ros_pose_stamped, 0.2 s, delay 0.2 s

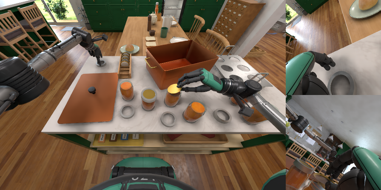R 420 -161 124, 20 80 -57, 15 55 82, 12, tips 15 33 124, 24 60 126, 7 60 125, -10 40 66, -21 39 60. L 760 305 36, 0 0 -100, -97 -26 0, 84, tips 15 3 124, 24 -96 125, 7 -96 125, -10 -40 66, -21 -39 60. Base. Head 0 43. Camera 150 0 416, 61 0 -79, 0 -100 0
right_pose: {position: {x: 0.4203, y: -0.1608, z: 0.1241}, orientation: {x: 0.114, y: 0.878, z: 0.462, w: 0.055}}
right_gripper: {position: 0.0117}
right_thumb: {thumb_x: 0.0146, thumb_y: 0.0334, thumb_z: 0.1243}
right_index: {index_x: 0.0238, index_y: 0.0602, index_z: 0.1259}
right_middle: {middle_x: 0.0065, middle_y: 0.0600, middle_z: 0.1254}
right_ring: {ring_x: -0.0100, ring_y: 0.0403, ring_z: 0.0659}
right_little: {little_x: -0.0215, little_y: 0.0392, little_z: 0.0596}
left_pose: {position: {x: 0.7599, y: 0.3050, z: 0.0361}, orientation: {x: -0.794, y: 0.608, z: -0.002, w: 0.000}}
left_gripper: {position: 0.0841}
left_thumb: {thumb_x: 0.0148, thumb_y: 0.0029, thumb_z: 0.1241}
left_index: {index_x: 0.0240, index_y: -0.0964, index_z: 0.1254}
left_middle: {middle_x: 0.0067, middle_y: -0.0961, middle_z: 0.1255}
left_ring: {ring_x: -0.0097, ring_y: -0.0399, ring_z: 0.0659}
left_little: {little_x: -0.0214, little_y: -0.0390, little_z: 0.0596}
base: {forward: 0.0000, left: 0.0000, turn_left: 0.000}
head: {pan: 0.002, tilt: 0.752}

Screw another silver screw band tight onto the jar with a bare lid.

right_pose: {position: {x: 0.4181, y: -0.1706, z: 0.1186}, orientation: {x: 0.114, y: 0.878, z: 0.462, w: 0.054}}
right_gripper: {position: 0.0121}
right_thumb: {thumb_x: 0.0146, thumb_y: 0.0333, thumb_z: 0.1243}
right_middle: {middle_x: 0.0065, middle_y: 0.0601, middle_z: 0.1254}
right_ring: {ring_x: -0.0100, ring_y: 0.0402, ring_z: 0.0654}
right_little: {little_x: -0.0212, little_y: 0.0390, little_z: 0.0598}
left_pose: {position: {x: 0.7581, y: 0.3069, z: 0.0135}, orientation: {x: -0.794, y: 0.608, z: -0.003, w: 0.000}}
left_gripper: {position: 0.0653}
left_thumb: {thumb_x: 0.0150, thumb_y: -0.0082, thumb_z: 0.1242}
left_index: {index_x: 0.0239, index_y: -0.0871, index_z: 0.1253}
left_middle: {middle_x: 0.0066, middle_y: -0.0873, middle_z: 0.1255}
left_ring: {ring_x: -0.0097, ring_y: -0.0399, ring_z: 0.0656}
left_little: {little_x: -0.0211, little_y: -0.0395, little_z: 0.0592}
